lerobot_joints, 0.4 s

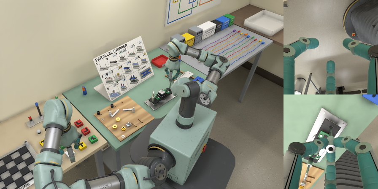R joints 120 91 -105 113 -133 131 -11, 326 -512 141, 0 -1 -100, -97 25 0, 12, tips 0 -14 146, 13 7 146, -12 8 146. L joints 140 61 -108 116 -105 131 -83, 353 320 299, 0 0 -100, 0 -100 0, 50, tips 0 33 147, 29 -16 147, -29 -17 146. Torso joints 282. Base. Camera -174 647 1130, 39 -63 -67, -84 -55 3
{"right_j1.pos": 119.8, "right_j2.pos": 91.2, "right_j3.pos": -105.2, "right_j4.pos": 112.5, "right_j5.pos": -133.1, "right_j6.pos": 131.0, "right_j7.pos": -11.3, "right_grip.pos": 9, "right_thumb_x.pos": 0.0, "right_thumb_y.pos": -13.5, "right_thumb_z.pos": 146.2, "right_index_x.pos": 12.7, "right_index_y.pos": 7.0, "right_index_z.pos": 146.2, "right_middle_x.pos": -12.4, "right_middle_y.pos": 7.6, "right_middle_z.pos": 146.0, "left_j1.pos": 139.8, "left_j2.pos": 61.4, "left_j3.pos": -107.6, "left_j4.pos": 115.8, "left_j5.pos": -105.1, "left_j6.pos": 130.9, "left_j7.pos": -82.8, "left_grip.pos": 35, "left_thumb_x.pos": 0.0, "left_thumb_y.pos": 33.2, "left_thumb_z.pos": 146.8, "left_index_x.pos": 28.6, "left_index_y.pos": -16.3, "left_index_z.pos": 146.6, "left_middle_x.pos": -28.7, "left_middle_y.pos": -16.5, "left_middle_z.pos": 146.1, "t1.pos": 281.8, "forward.pos": 0.0, "left.pos": 0.0, "turn_left.pos": 0.0}

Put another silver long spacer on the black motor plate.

{"right_j1.pos": 118.5, "right_j2.pos": 91.7, "right_j3.pos": -106.2, "right_j4.pos": 113.0, "right_j5.pos": -131.8, "right_j6.pos": 127.5, "right_j7.pos": -9.2, "right_grip.pos": 0, "right_thumb_x.pos": 0.0, "right_thumb_y.pos": -6.3, "right_thumb_z.pos": 143.2, "right_index_x.pos": 2.6, "right_index_y.pos": 1.2, "right_index_z.pos": 141.1, "right_middle_x.pos": -3.0, "right_middle_y.pos": 1.1, "right_middle_z.pos": 141.0, "left_j1.pos": 139.8, "left_j2.pos": 61.4, "left_j3.pos": -107.6, "left_j4.pos": 115.8, "left_j5.pos": -105.1, "left_j6.pos": 130.9, "left_j7.pos": -82.8, "left_grip.pos": 36, "left_thumb_x.pos": 0.0, "left_thumb_y.pos": 33.4, "left_thumb_z.pos": 146.9, "left_index_x.pos": 28.9, "left_index_y.pos": -16.4, "left_index_z.pos": 146.7, "left_middle_x.pos": -28.7, "left_middle_y.pos": -16.6, "left_middle_z.pos": 146.0, "t1.pos": 281.8, "forward.pos": 0.0, "left.pos": -0.1, "turn_left.pos": 0.0}
